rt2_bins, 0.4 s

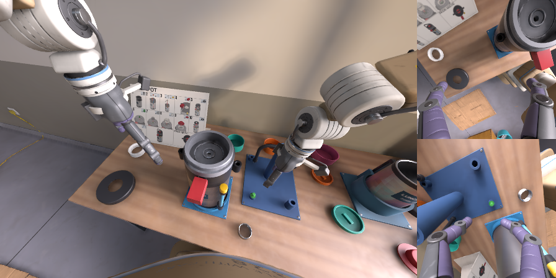R 330 -205 178, 5 7 -100, -77 64 0, 53, tips 0 -35 146, 0 34 147. L 329 177 337, 5 -5 -100, -63 -78 0, 126, tips 0 82 142, 0 -81 143. Base. Camera 102 0 594, 68 1 -73, 1 -100 0

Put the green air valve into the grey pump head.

0 123 144 73 133 123 154 147 128 128 128 128 128 128 121 197 123 133 135 195 1 128 128 128 128 128 128 128 128 128
